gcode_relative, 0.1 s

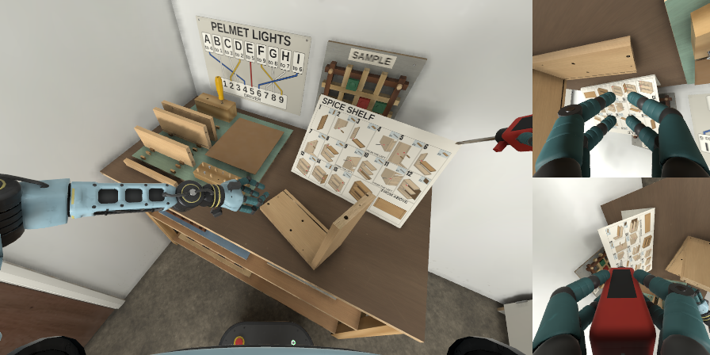R 364 -402 467, 64 0 -76, -58 64 -49, 29, tips 19 -22 129, 19 24 130, -19 26 130, -19 -24 130. L 488 18 119, 36 -78 -51, 91 41 3, 14, tips 19 16 131, 19 -15 130, -19 -14 131, -19 14 131. Base. Head 0 52. Camera 128 -2 665, 62 0 -79, 0 -100 0

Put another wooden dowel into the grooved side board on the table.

T1 G91 G1 X0.0 Y0.0 Z0.0 A0.0 B0.0 C0.0 S14.5
T2 G91 G1 X17.8 Y10.9 Z-0.8 A3.4 B1.7 C-0.7 S16.1
